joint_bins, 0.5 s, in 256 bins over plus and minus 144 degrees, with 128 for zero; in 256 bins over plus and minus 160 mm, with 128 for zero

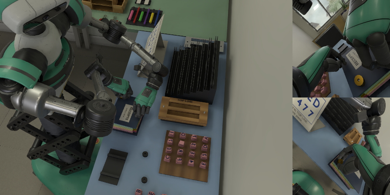R joints 91 12 -114 126 -144 83 -69, 301 74 80, -2 1 -100, 97 25 -2, 12, tips 13 33 123, 23 59 124, 5 62 124, -10 43 56, -22 42 51. L joints 43 29 -52 90 100 -73 -73, 394 -18 77, -12 -33 -94, 33 88 -35, 0, tips 15 -62 114, 25 -45 123, 4 -43 120, -10 -43 56, -22 -42 51. Torso joints 276. Base. Camera 562 -761 1184, -11 60 -79, 98 18 0

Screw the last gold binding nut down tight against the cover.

126 126 129 126 129 133 133 0 129 128 128 128 128 128 128 128 128 128 128 127 128 128 128 128 128 128 128 128 128 128 1 125 144 137 131 120 131 128 120 132 128 130 131 129 129 129 128 128 128 128
